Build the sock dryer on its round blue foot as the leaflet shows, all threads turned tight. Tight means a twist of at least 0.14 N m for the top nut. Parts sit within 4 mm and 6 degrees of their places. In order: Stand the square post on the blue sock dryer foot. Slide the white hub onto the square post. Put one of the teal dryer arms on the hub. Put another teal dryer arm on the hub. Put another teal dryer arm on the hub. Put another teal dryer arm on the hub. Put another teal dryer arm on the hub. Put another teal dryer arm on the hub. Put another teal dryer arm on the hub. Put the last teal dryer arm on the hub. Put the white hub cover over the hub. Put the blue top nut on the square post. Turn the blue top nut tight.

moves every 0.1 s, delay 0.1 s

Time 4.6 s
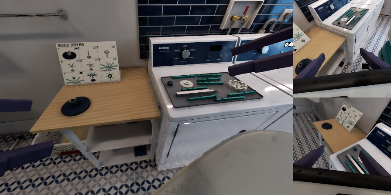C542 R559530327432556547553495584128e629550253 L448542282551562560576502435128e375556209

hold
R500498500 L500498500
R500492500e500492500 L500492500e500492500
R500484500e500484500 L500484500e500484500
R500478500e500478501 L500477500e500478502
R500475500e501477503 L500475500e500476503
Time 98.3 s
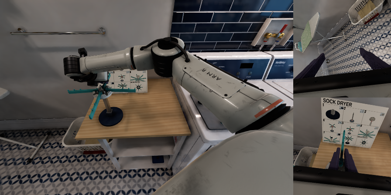C542 R438586384497569573600500504016e513527325 L341570230448571547575565486128e399579154

R500486500
R503475500
R508469501500502500506
R522473504500505500500
R537483506499508500500
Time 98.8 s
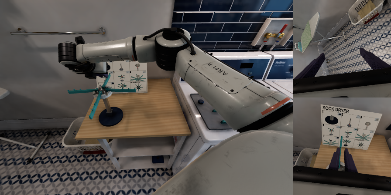C542 R442573385499568573600500500016e517521326 L341570230448571547575565486128e399579154

R552493510499512500500e530489511
R562501511499515500500e535492512
R566505509498516500500e538496512
R567506508498516500500
R567509506498516499500
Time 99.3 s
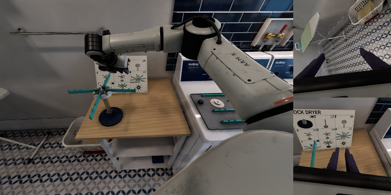C542 R472572389515570570597501477022e533517332 L341570230448571547575565486128e399579154

R567510505498516499500
R567510504499517500500
R567512503499517500500
R566514501498517500500
R565516499498517500500e536504497
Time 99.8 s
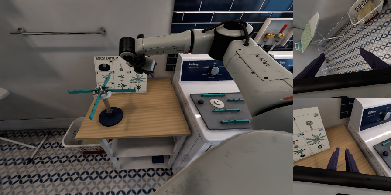C542 R509578391535572560586501449022e556520335 L341570230448571547575565486128e399579154

R564517498499517500500e534507496
R563518497499517501500e534510495
R563520496498517501500
R563522495499518501500
R561524494499518500500
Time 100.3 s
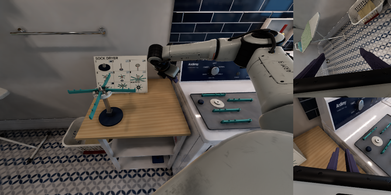C542 R544588390551574544565501424022e576524332 L341570230448571547575565486128e399579154

R559525493499517500500
R556526493499517501500
R551526493499516501500
R538519494500512501500
R524512496500507500500
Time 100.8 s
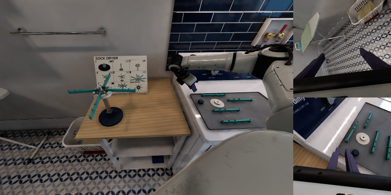C542 R575602386561575525538500407022e591532326 L341570230448571547575565486128e399579154

R511506498500503500500
R502502500500501500500
hold
hold
B500500499
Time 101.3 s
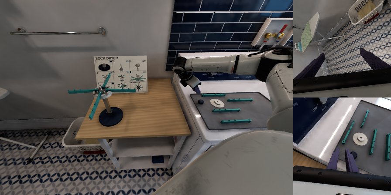C542 R579605385562576522533500406022e594533325 L341570230448571547575565486128e399579154

B500500490
B500500474
R502500499 L501500501 B500500457
L501500502 B500500445
R502500500 B500500439
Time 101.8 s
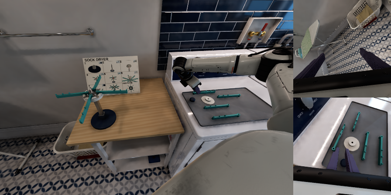C542 R580605385562575522533500406022e594533325 L342570231448571547575565486128e399578154

B500500439
L500500500 B500500446
B500500458
R499500500 B500500474
R498500500 L499500499
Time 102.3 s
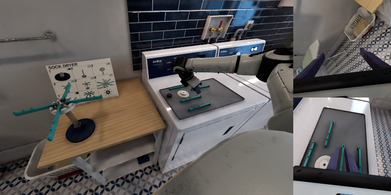C542 R580605385562576522534500406022e593533325 L341570231448571547575565486128e399578153

R498499500 L499500498
hold
R500500500
hold
hold
hold
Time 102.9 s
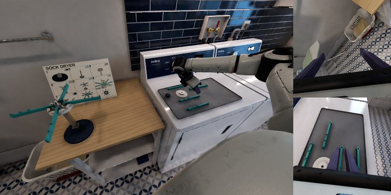C542 R579605385562576522534500406022e594533325 L341570230448571547575565486128e399579154

R500512500
R500524500500499500500
R500526500
R500521500
R500514500
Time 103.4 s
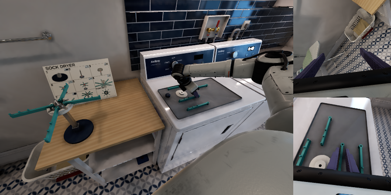C542 R579615385562575522534500406022e592537326 L341570230448571547575565486128e399579154

R500507500
R499503500
hold
R500500500
R500500500500500500478
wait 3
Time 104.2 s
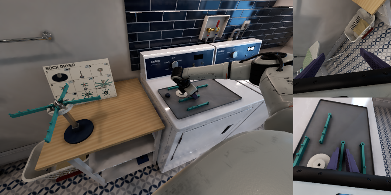C542 R579617385562575523534500406022e592537326 L341570230448571547575565486128e399579154

hold
hold
R501500500
hold
hold
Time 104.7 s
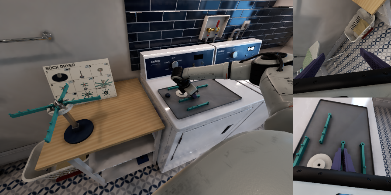C542 R579617385562575523534500406008e592537326 L341570230448571547575565486128e399579154

hold
R500495500
R499488500
R495478499500498500500
R489471497500495500500
R476468493500490500500
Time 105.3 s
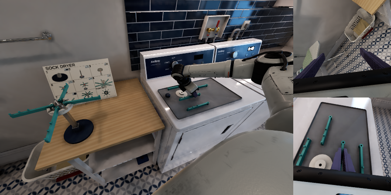C542 R578611385561575524536500407008e593536325 L341570230448571547575565486128e399579154

R462468490499485499500e497486501
R452470488499481498500
R445473486500478499500
R442475484500477499500
R441476484499477499500
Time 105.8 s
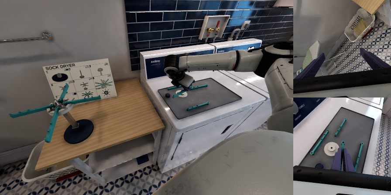C542 R557595379552575541563500422008e591530326 L341570230448571547575565486128e399579154

R441478484499476499500e479485508
R440479483500476500500e475485508
R439480482500476500500e472487508
R438482482500475499500e471486507
R437484482500475499500e471487506
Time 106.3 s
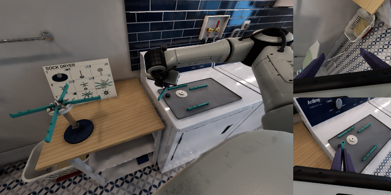C542 R523582370529574561591498458008e578522331 L341570230448571547575565486128e399579154

R437485482500475500500e471488504
R437487481500475500500e471489503
R436488480500475500500e471490502
R436489480500474500500e472491500
R435491479501474500500
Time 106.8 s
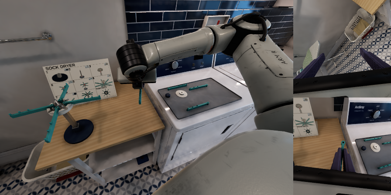C542 R488574359499573568600496505008e560516333 L341570230448571547575565486128e399579154

R435493479501474501500
R435495479501474501500
R436496478501474501500e474500498
R435498477500474501500e474501497
R435500477500474500500e473505497
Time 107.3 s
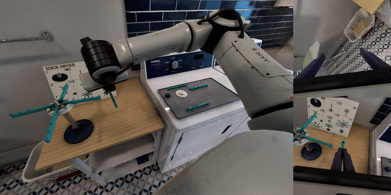C542 R452570347467572561585495552008e544514333 L341570230448571547575565486128e399578154

R436502477501474501500e473508497
R439504477501475501500e473510496
R445506479501477501500e476512496
R459506485500483501500e481510496
R475504492500489501500
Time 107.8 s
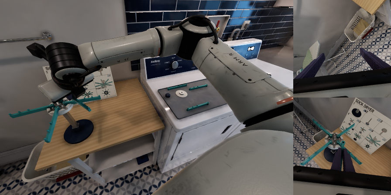C542 R416572333442572538549494587008e525519329 L341570230448571547575565486128e399579154

R489502497500494501500
R497500500
R500500501
hold
hold
hold
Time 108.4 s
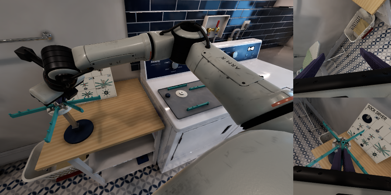C542 R411573331439572534543494590008e524520329 L341570230448571547575565486128e399579154

R500509501498500499500
R500517502495500498500
R499519502495500498500
R499516502496500499500
R500512500
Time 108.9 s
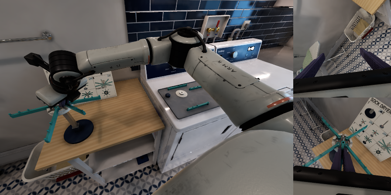C542 R411580332440575529543499591008e524524330 L341570230448571547575565486128e399579154

R500507500499500500500
hold
hold
R500500500
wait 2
R500503500
R501506500
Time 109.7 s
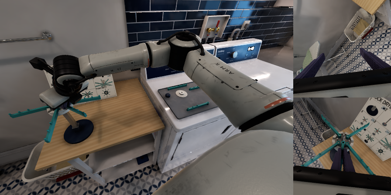C542 R411582332440575528542500591008e524525330 L341570230448571547575565486128e399579154

R500508500
R500507500
R500504500
hold
hold
